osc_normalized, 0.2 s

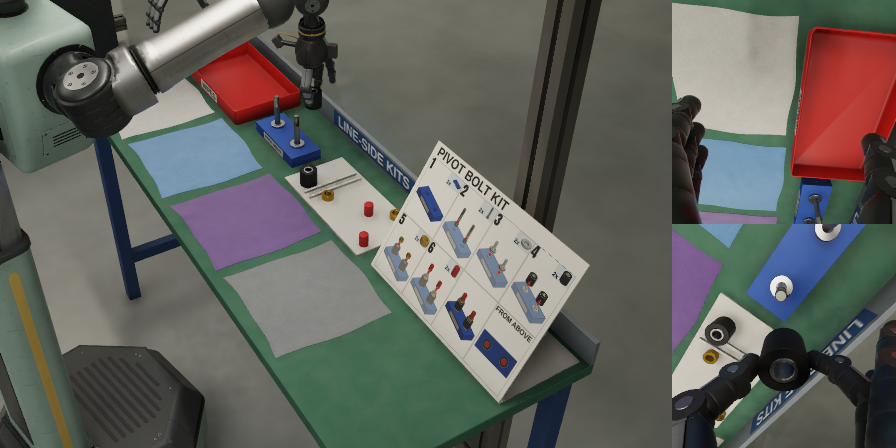R 641 -158 182, 0 0 -100, 86 50 0, 35, tips 0 -27 145, 23 84 143, 0 25 146, -23 78 145. L 598 302 221, -1 0 -100, 98 -20 -1, 126, tips 0 76 145, 23 -74 147, 0 -74 147, -23 -74 147. Base. Camera -494 -1448 1224, 52 56 -64, 73 -68 0

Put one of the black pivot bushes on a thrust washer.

[0.003, 0.187, -0.006, 0.008, -0.006, -0.155, 0.67, 0.000, 0.000, 0.000, 0.000, 0.000, 0.000, 0.000, 0.000, 0.000, 0.000, 0.000, 0.000, 0.000, 0.000, 0.000, 0.000, 0.000, 0.000, -1.00, 0.000, 0.000, 0.000, 0.000, 0.000, 0.000, 0.000, 0.000, 0.000, 0.000, 0.000, 0.000, 0.000, 0.000, 0.000]
